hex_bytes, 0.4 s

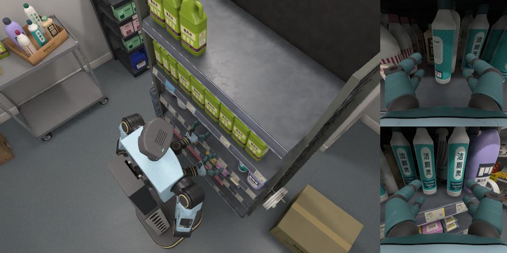R 115 1549 592, 94 0 34, 34 0 -94, 81, tips 19 -49 131, 19 48 131, -19 48 131, -19 -48 131. L 44 1519 816, 77 0 63, 63 -1 -77, 81, tips 18 48 131, 19 -49 131, -19 -48 131, -19 48 131. Base. Camera 1655, -3 88 48, 100 3 0

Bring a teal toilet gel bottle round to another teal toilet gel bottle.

80080080080080080046D8008008008008008008008008008008008007FD800A0F80080080047C800800800800800800800800800800800800800800800
